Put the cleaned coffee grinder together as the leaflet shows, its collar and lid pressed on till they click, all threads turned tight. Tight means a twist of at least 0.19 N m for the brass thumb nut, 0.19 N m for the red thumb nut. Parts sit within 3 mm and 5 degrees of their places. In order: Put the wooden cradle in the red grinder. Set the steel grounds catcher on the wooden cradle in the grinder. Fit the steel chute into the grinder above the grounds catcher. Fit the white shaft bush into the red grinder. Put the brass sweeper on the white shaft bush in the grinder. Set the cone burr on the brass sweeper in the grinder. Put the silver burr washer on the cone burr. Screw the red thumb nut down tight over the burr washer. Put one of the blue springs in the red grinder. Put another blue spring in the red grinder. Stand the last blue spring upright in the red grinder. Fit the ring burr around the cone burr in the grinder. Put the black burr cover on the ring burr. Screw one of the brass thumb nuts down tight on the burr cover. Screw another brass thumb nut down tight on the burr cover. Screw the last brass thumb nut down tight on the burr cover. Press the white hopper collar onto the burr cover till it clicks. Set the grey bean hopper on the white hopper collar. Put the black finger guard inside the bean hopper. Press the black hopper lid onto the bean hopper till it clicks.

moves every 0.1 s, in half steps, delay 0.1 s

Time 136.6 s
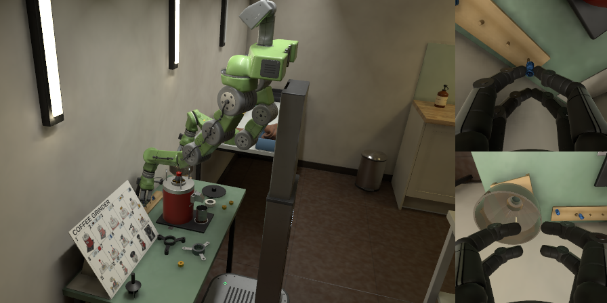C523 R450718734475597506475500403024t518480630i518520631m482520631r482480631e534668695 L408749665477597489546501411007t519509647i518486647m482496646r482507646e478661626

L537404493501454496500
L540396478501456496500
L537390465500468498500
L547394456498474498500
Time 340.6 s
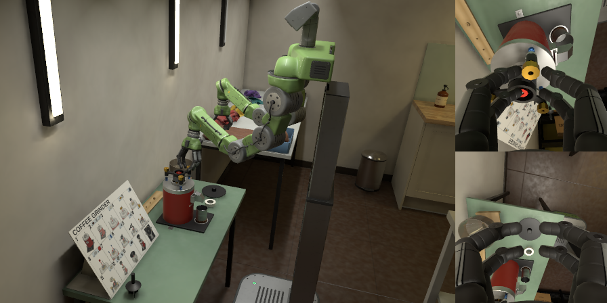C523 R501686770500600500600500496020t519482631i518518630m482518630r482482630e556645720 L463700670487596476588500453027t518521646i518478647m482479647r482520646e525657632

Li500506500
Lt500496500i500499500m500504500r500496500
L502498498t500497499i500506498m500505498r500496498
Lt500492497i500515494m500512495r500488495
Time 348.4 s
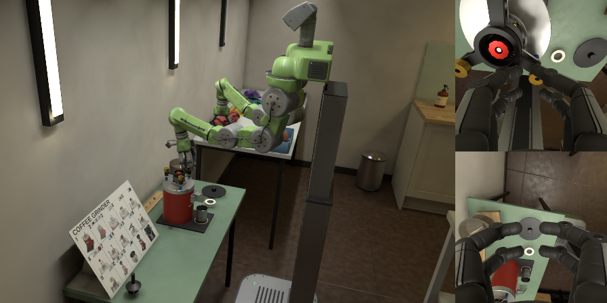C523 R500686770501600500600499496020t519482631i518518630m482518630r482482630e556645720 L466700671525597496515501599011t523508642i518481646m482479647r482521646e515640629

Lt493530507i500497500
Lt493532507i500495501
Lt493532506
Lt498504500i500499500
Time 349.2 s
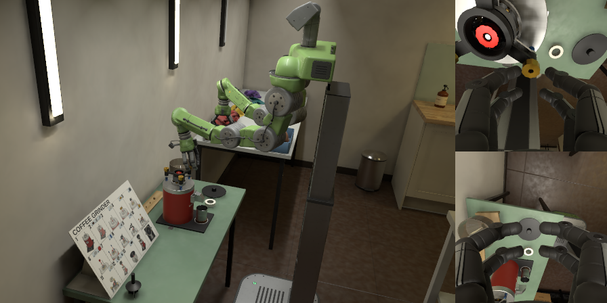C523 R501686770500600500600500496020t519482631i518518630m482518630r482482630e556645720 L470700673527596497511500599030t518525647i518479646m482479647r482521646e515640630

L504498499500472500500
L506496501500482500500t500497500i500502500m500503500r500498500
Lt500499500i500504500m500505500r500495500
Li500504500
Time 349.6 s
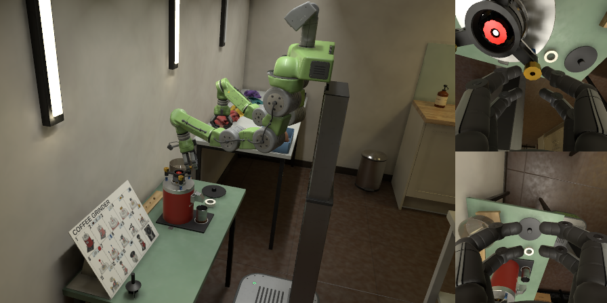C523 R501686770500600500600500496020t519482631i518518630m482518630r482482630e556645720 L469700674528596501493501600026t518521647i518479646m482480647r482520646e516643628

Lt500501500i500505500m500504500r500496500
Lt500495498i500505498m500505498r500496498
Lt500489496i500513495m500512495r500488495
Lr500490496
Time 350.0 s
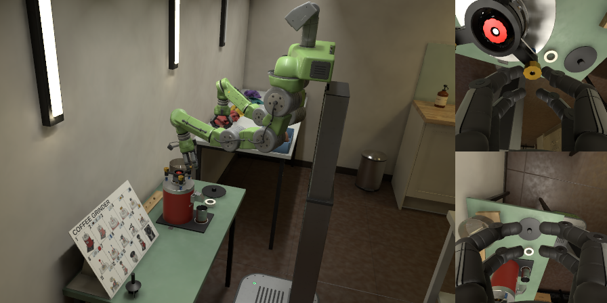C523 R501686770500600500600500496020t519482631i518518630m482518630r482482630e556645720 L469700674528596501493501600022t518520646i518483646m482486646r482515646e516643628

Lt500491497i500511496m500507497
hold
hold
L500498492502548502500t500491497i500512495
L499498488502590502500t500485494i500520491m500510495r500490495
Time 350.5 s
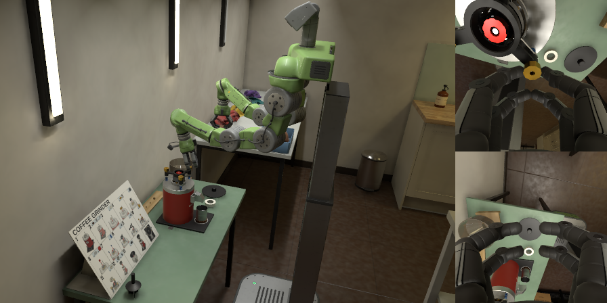C523 R501686770500600500600500496020t519482631i518518630m482518630r482482630e556645720 L470700674528596501493501600020t518519646i518483646m482493643r482507643e516643628

L500498490500572500500t500479492i500527487m500517491r500483491
L501498494500530500500t500476489i500532483m500522487r500478487
Lt500475488i500535480m500524485r500476485
L503498495t500472485i500539475m500528481r500472481
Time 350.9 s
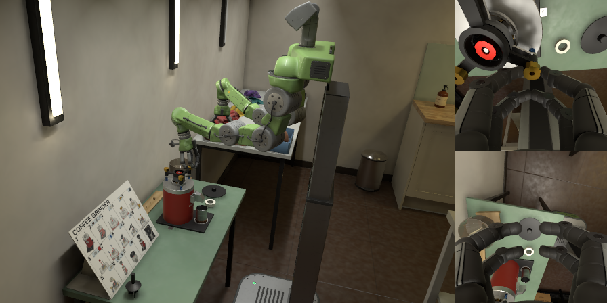C523 R501686770500600500600500496020t519482631i518518630m482518630r482482630e556645720 L469700672526596490537500593017t519517646i518484645m482495642r482506642e515638631

Lt499468482i500543471m500531477r500468477
L502498498500504500500t499464477i500548463m500536470r500463470
L501498494500526500500i500547464
L500498492500552502500
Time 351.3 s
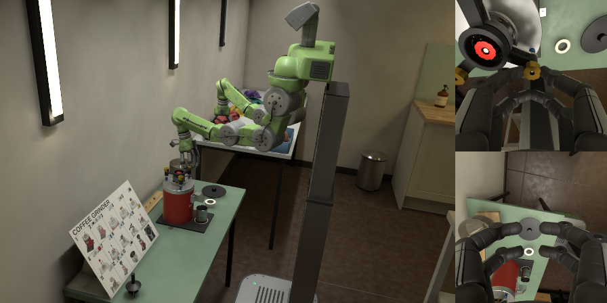C523 R501686770500600500600500496020t519482631i518518630m482518630r482482630e556645720 L469700672526596490538500593016t519517645i518485645m482496641r482505642e515638631

L498498490500566502500t499465478r500464471
L498498490500564500500
L498498492500542500500
hold
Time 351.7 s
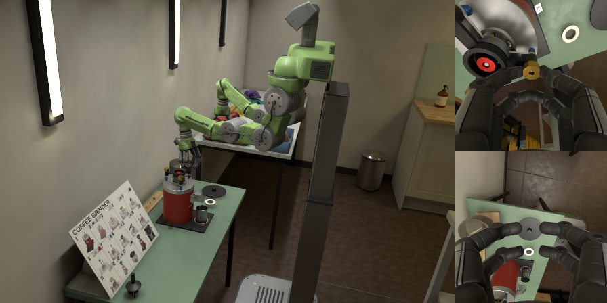C523 R501686770500600500600500496020t519482631i518518630m482518630r482482630e556645720 L468700671520596481570500571016t521516645i518484645m482496641r482505642e516635633

hold
hold
Lt498481492i501528486m500521488r500479488
Lt500499500i500501500m500501500r500499500
L502484498t500501500i500499500m500499500r500501500
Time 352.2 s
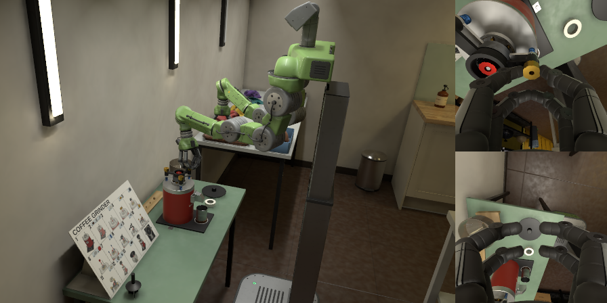C523 R501686770500600500600500496020t519482631i518518630m482518630r482482630e556645720 L468700670518596480575500566017t521517645i518484646m482495642r482505642e516635633

L502462498t500501500i500499500
L510450500500492502500t500501499i500499499m500499499r500501499
L527458502502476502500t499502500m500495501r500505501
L545480508503456505500i500498501m500490503r500509503e527502484
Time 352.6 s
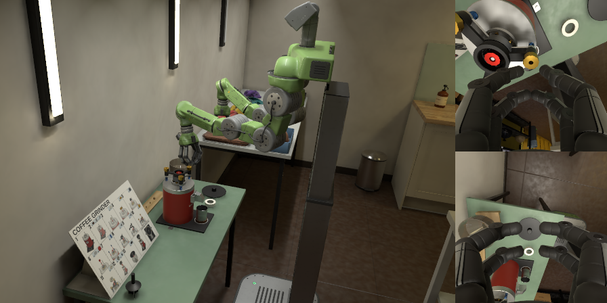C523 R501686770500600500600500496020t519482631i518518630m482518630r482482630e556645720 L469693670518596481572500569021t521519645i518482646m482493642r482508642e517632633

L557502518504434507500t498501501i500498501m500489503r500510503e538522479
L560522527504420507500i500498501m500491503r500509503
L551536534504414509500t499501501m500494502
L540544540502414510500
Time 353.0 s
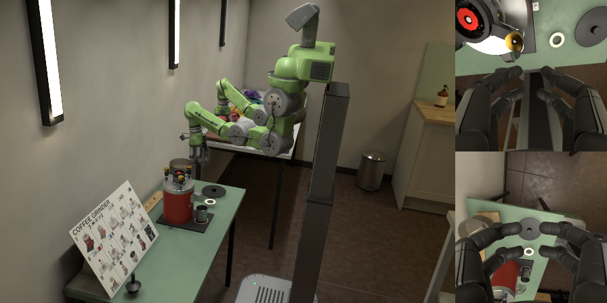C523 R501686770500600500600500496020t519482631i518518630m482518630r482482630e555645720 L480695676519598493532501595024t519520646i518480647m482482645r482518646e525636629

L534550541502414510500r500502501
L531550544500412510500
L530552542498412511500m500499500r500501500
L528552543496412509500
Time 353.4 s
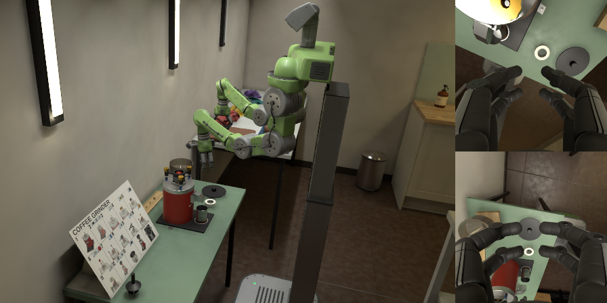C523 R501686770500600500600500496020t519482631i518518630m482518630r482482630e555645720 L487705685512599503470501596026t519521646i518479647m482480646r482521647e531650627

L528554543494412510500
L523548540494422510500
L520538532495438507500
L513526520499458504500
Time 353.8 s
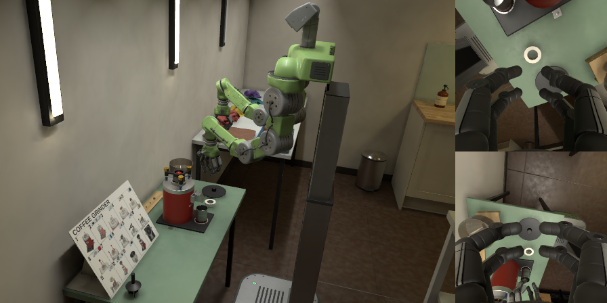C523 R501686770500600500600500496020t519482631i518518630m482518630r482482630e555645720 L492716694503600503423501564026t519521646i518479647m482479646r482521646e535657630

L506512507500480502500
L502500500
hold
L502498498500500500500
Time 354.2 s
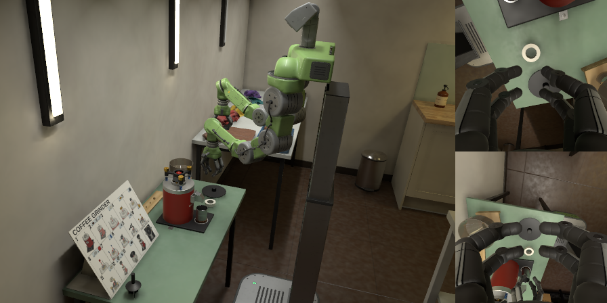C523 R501686770500600500600500496020t519482631i518518630m482518630r482482630e555645720 L493718696502600503415500553026t519521646i518479647m482479646r482521646e536658631

hold
hold
hold
hold
L501500496
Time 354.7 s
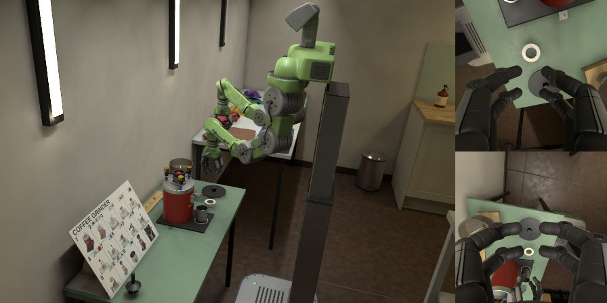C523 R501686770500600500600500496020t519482631i518518630m482518630r482482630e555645720 L493718697502600502415500553026t519521646i518479647m482479646r482521646e536658631

hold
hold
hold
R502502498 L502504498
R502516498e498516500 L502516498e498518502
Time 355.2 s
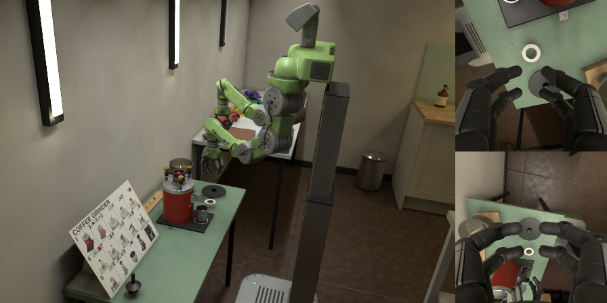C523 R501686770500600500600500496020t519482631i518518630m482518630r482482630e555645720 L493718696502600502415500553026t519521646i518479647m482479646r482521646e536658631

R502532498e498534500 L502534498e498536502
R501546496e498546500 L502546498e498548500
R502546498e498548500 L502548500e498548502
R502542498e498546500 L502542500e498546500
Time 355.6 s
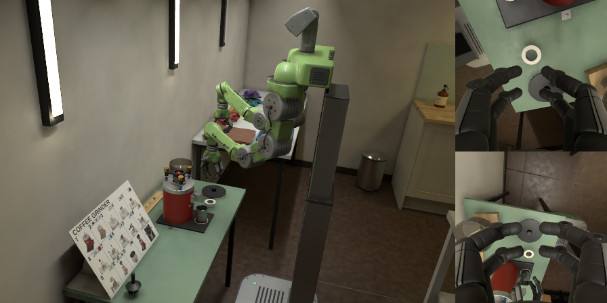C523 R501692770500600500600500496020t519482631i518518630m482518630r482482630e555651720 L493725696502600502415500553026t519521646i518479647m482479646r482521646e536664631

R502528498e498532502 L502528498e498534500
R502512498
hold
L502500498
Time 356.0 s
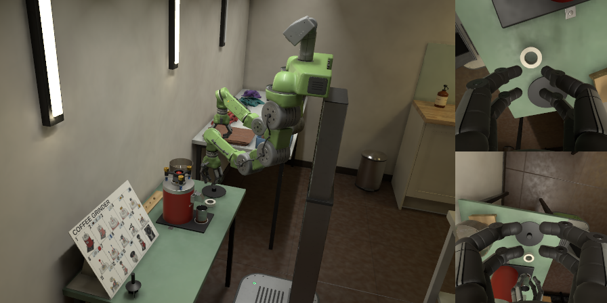C523 R501699770500600500600500496020t519482631i518518630m482518630r482482630e555658720 L493731696502600502415500553026t519521646i518479647m482479646r482521646e536672631

hold
R502498498
L502502498t500504500i500496500m500496500r500504500
L502514498500494500500t500509500i500490500m500491500r500509500
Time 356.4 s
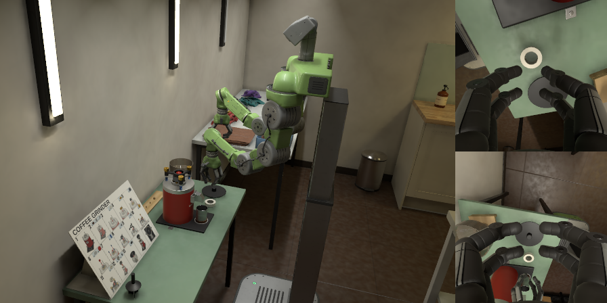C523 R501699770500600500600500496020t519482631i518518630m482518630r482482630e555658720 L493731696502600502415500553026t519521646i518479647m482479646r482521646e536671631

L502528498500488500500t500514500i500485500m500486500r500514500
L502536498502486500500t500512500i500487500m500487500r500513500
L500536498502486502500
L502536498500486502500
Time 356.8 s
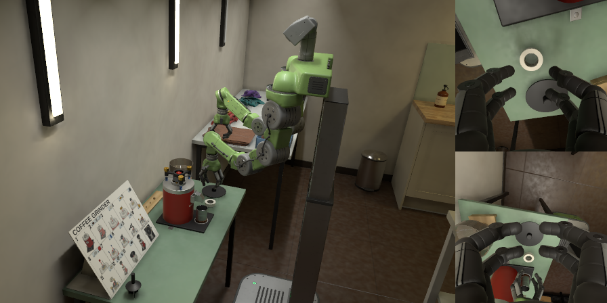C523 R501699770500600500600500496020t519482631i518518630m482518630r482482630e556658720 L493737696502600503412501547051t519534647i518467647m482467646r482533647e536673631

L502534498500486500500
L502534498502486500500
L500534498502486502500
L502536498500486502500
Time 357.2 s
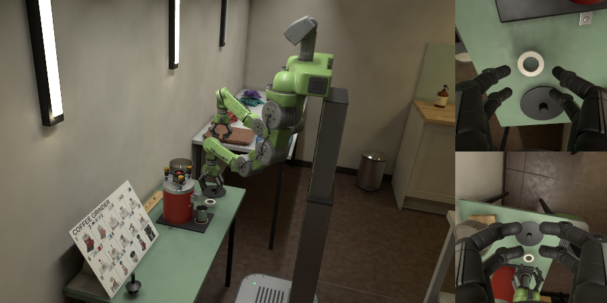C523 R501699770500600500600500496020t519482631i518518630m482518630r482482630e556658720 L493744696502600503407500538057t519537646i518463647m482463646r482537646e535674631

L502536498500486500500
L502534500502486500500
L502530498502488500500
L502516498
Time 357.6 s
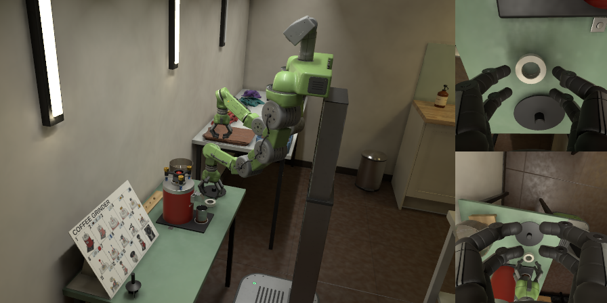C523 R501699770500600500600500496020t519482631i518518630m482518630r482482630e556658720 L493752696501600503404500528057t519537646i518463647m482463646r482537646e535675632

L502504498500498502500
L502500498
hold
L502502498
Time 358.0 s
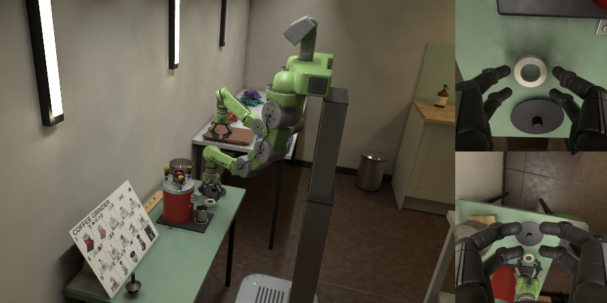C523 R501699770500600500600500496020t519482631i518518630m482518630r482482630e556658720 L493754697501600503403500525057t519537647i518463647m482463646r482537646e535675632

L501518496
L503536495t500497500i500503500m500503500r500497500
L503542495t500494499i500508499m500508499r500492499
L502536498t500480496i500528493m500528493r500472493
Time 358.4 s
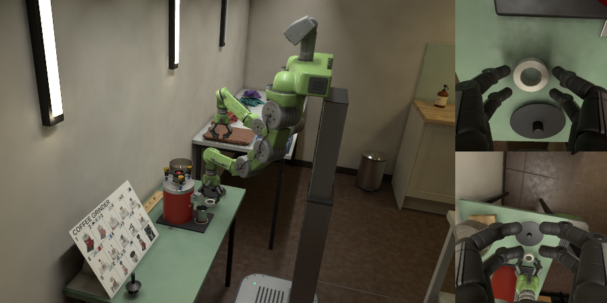C523 R501699770500600500600500496020t519482631i518518630m482518630r482482630e555658720 L493758696501600503403500525057t519536647i518464647m482463646r482537646e535675633

L502520498t500499500i500502500m500502500r500498500
L502506498r500503501
Lt499494499i500510499m500510499r500490499
Lt499475493i500534488m500534488r500465488
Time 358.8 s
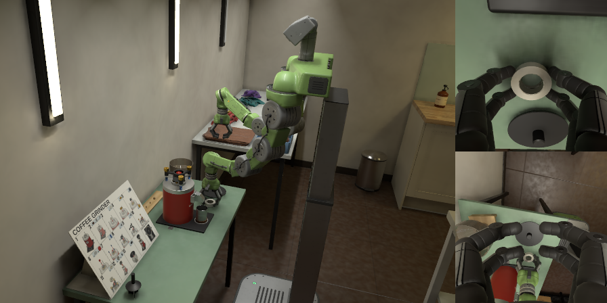C523 R501699770500600500600500496020t519482631i518518630m482518630r482482630e556658720 L493763696501600503403500525046t519531646i518469646m482470646r482531646e534675634

Lt500462483i500551472m500550473r500449472
Lt500460480i500553467m500552468r500447467
hold
Lt499463481r500449468
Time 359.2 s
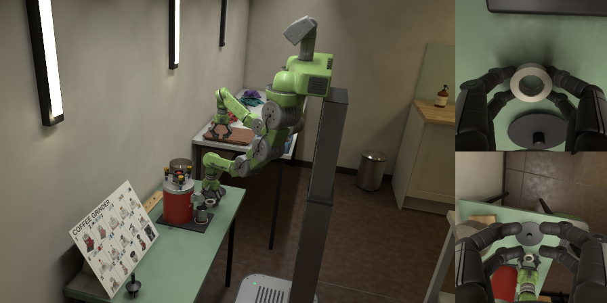C523 R501699770500600500600500496020t519482631i518518630m482518630r482482630e555658720 L493764696501600503403500525038t520527645i518472646m482473646r482527646e534675634

Lr500449469
hold
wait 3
L502496498
hold
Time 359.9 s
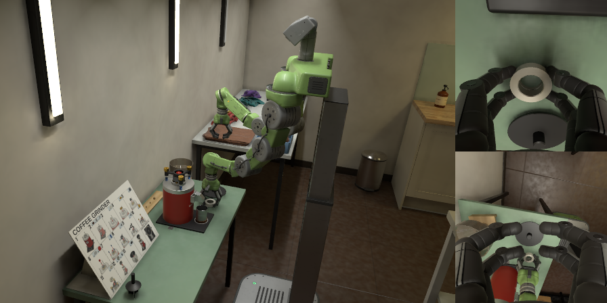C523 R501699770500600500600500496020t519482631i518518630m482518630r482482630e555658720 L493763696501600504403500525038t520526645i518472646m482473645r482527645e534675634

hold
hold
L500470498
L498438498
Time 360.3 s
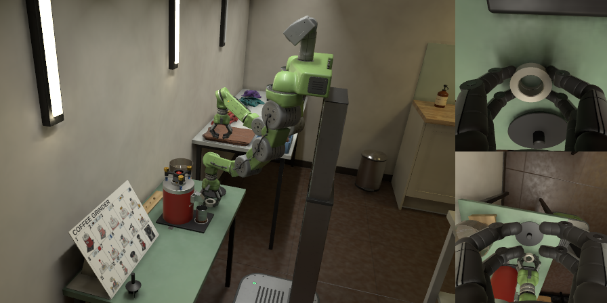C523 R501699770500600500600500496020t519482631i518518630m482518630r482482630e556658720 L493763696501600503403500525038t520526645i518472646m482473645r482527645e534675634

L492406494
L487388487
L477376481498502498500
L473372480498504498500
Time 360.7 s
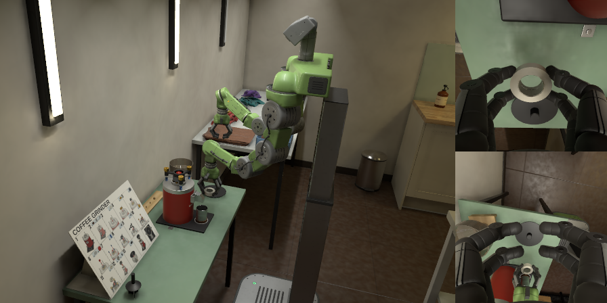C523 R501699770500600500600500496020t519482631i518518630m482518630r482482630e555658720 L491743695500600504403499525038t520526645i518472646m482473645r482527645e536675630

L468372478
L468372477496502501500
L467374473496502499500
L464376469496502499500
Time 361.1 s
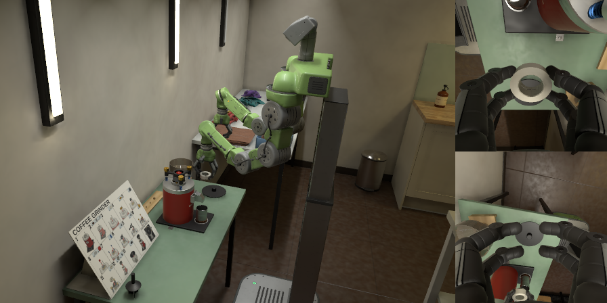C523 R501699770500600500600500496020t519482631i518518630m482518630r482482630e555658720 L484717690500600503404499527038t520526645i518472646m482473645r482527645e533669629

L459384462
L451394454498502500500
L439424440t498464482i501553467m501552468r501449469
L430456426498498498500
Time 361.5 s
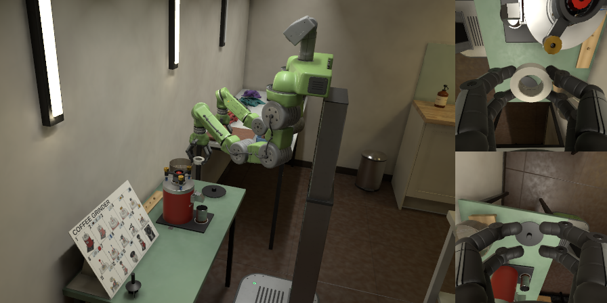C523 R501699770500600500600500496020t519482631i518518630m482518630r482482630e555658720 L474694683500600503404499528038t520526645i518472646m482473645r482527645e528658630

L419486414500496498500
L419504414500496500500i501553467m501551468r501449469
L435520429500496500500i501553467m501551468r501449469
L458524452i501553467m501552468r501449469
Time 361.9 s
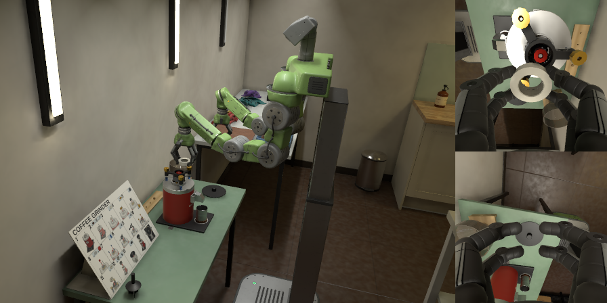C523 R501699770500600500600500496020t519482631i518518630m482518630r482482630e556658720 L458692666501600502404500526038t520526645i518472646m482473645r482527645e520653625

L482516475i501553467m501552468r501449469
L496506491i501553467m501552468r501449470
Li501553467m501552468r501449470e507476494
Li501553467m501552468r501449469e507476496
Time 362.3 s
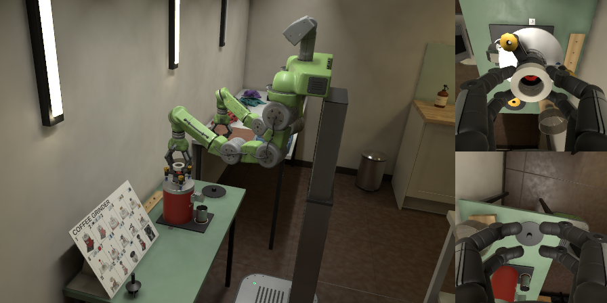C523 R501699770500600500600500496020t519482631i518518630m482518630r482482630e556658720 L454695662501600502403500526038t520526645i518472646m482473646r482527645e517655623

Li501553467m501552468r501449469e502484498
Li501553467m501552468r502449470
Li502553467m502552468r502449470
Li502553467m502552468r502449470
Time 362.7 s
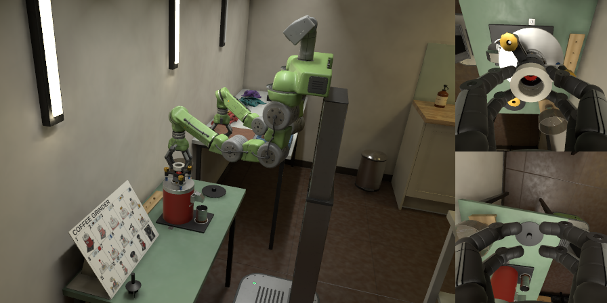C523 R501699770500600500600500496020t519482631i518518630m482518630r482482630e556658720 L454695662501600502403500525038t520526645i518472646m482473646r482527645e518652622

L502500500i502553466m502552467r502449469
L502504502502498502500i502553466m502552467r502449469
L502510500i502553467m502551468r502449470
L503516497i502553467m502551468r502449470
L502518498i502553467m502552468r502449470
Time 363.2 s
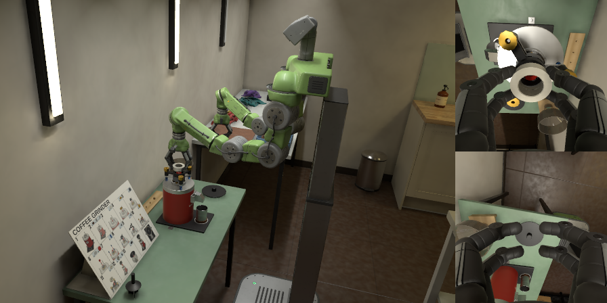C523 R501699770500600500600500496020t519482631i518518630m482518630r482482630e556658720 L454697662500600503403500525038t520526645i518472646m482473645r482527645e518653622

L502518498i502553467m502552468r502449470
Li502553466m502552467r502449469
L501506496t498464482i502553467m502551468r502450470
Li502553467m502551468r502449470
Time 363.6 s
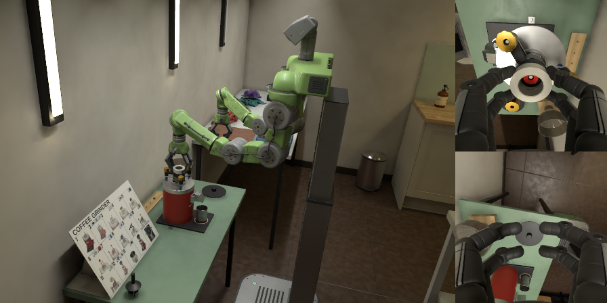C523 R501699770500600500600500496020t519482631i518518630m482518630r482482630e556658720 L454700662500600503403499525038t520526645i518472646m482473645r482526645e519655622

Li502553466m502551468r502449469
Li502553466m502552468r502450469
L502502498i502553466m502552468r502450469
L500508498i502553467m502552468r502450470
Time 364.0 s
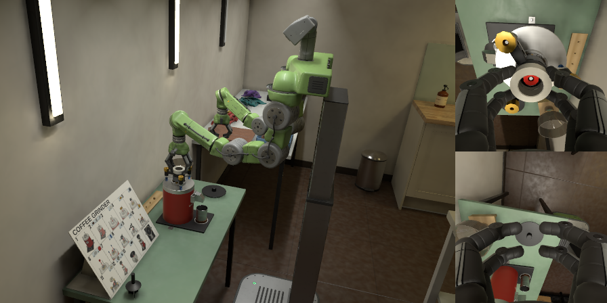C523 R501699770500600500600500496020t519482631i518518630m482518630r482482630e556658720 L454700662500600503403500525038t519526645i518472646m482473646r482526645e519655622

L500512498i502553467m502551468r502450470
L501516496i502552467m502552468r502450470
L501520496i502553467m502551468r502450470
L501524496i502552468m502551468r502450470
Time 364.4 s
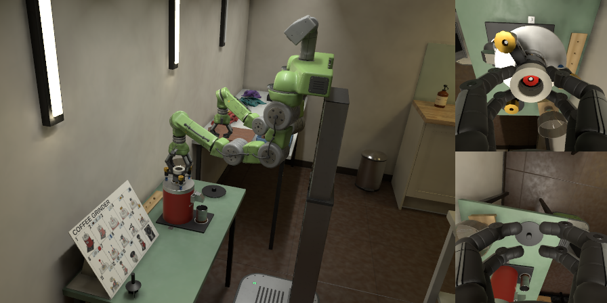C523 R501699770500600500600500496020t519482631i518518630m482518630r482482630e555658720 L454701662500600503403499525038t519526645i518472646m482473645r482526645e519655622

Lt499463481m500551469r500449469
hold
L499516496
L499508496
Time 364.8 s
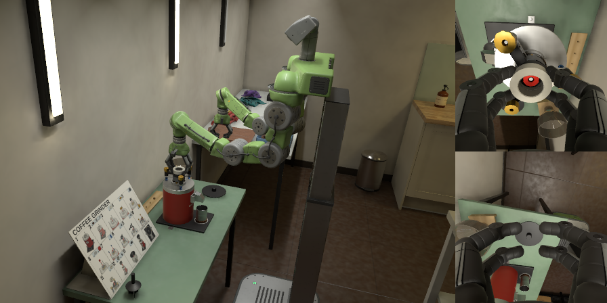C523 R501699770500600500600500496020t519482631i518518630m482518630r482482630e555658720 L454701662500600504403499525038t520526645i518472645m482473645r482526645e519656622

L499498496
L499490496
L499488496
hold
